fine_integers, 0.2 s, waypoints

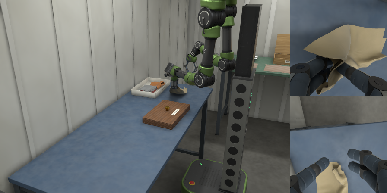R 353 -390 1005, -1 -1 -100, -100 -1 1, 30, tips 0 -24 146, 12 23 147, -12 23 147. L 394 -116 946, 1 -34 -94, 2 -94 34, 0, tips 0 4 142, 12 -7 146, -12 -7 145. Base. Camera -255 1823 1690, 40 -84 -38, -90 -43 -1
35338,-39017,100482,22252,-22055,-4,2993,0,-2414,14577,1151,2286,14667,-1151,2292,14684,39415,-11628,94619,27924,315,95,0,0,374,14183,1152,-729,14581,-1152,-738,14512,0,0,0

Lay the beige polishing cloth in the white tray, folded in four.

36975,-36244,97806,23064,-21317,33,3006,0,-2437,14582,1152,2259,14683,-1151,2323,14692,39399,-11638,94634,27920,312,103,0,0,-932,13500,1152,624,13896,-1151,473,13922,-18,11,1
